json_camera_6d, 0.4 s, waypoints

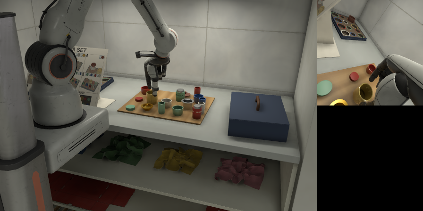R -31 -79 1432, -1 90 43, -29 -41 86, 41, tips 21 23 177, 21 110 178, 9 61 105, -14 57 94, -30 55 84. Base. Camera 580, 0 -92 -40
{"arm": {"position": [-0.031, -0.079, 1.432], "rotation": [-0.956, 0.119, -0.266, -0.292, -0.410, 0.864], "gripper": 0.041, "thumb": [0.021, 0.023, 0.177], "index": [0.021, 0.110, 0.178], "middle": [0.009, 0.061, 0.105], "ring": [-0.014, 0.057, 0.094], "little": [-0.030, 0.055, 0.084]}, "base": [0.000, 0.000, 0.000]}

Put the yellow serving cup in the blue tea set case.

{"arm": {"position": [-0.031, -0.061, 1.440], "rotation": [-0.958, 0.119, -0.261, -0.287, -0.411, 0.865], "gripper": 0.032, "thumb": [0.021, 0.030, 0.177], "index": [0.021, 0.102, 0.179], "middle": [0.008, 0.062, 0.105], "ring": [-0.014, 0.057, 0.093], "little": [-0.030, 0.056, 0.084]}, "base": [0.000, 0.000, 0.000]}
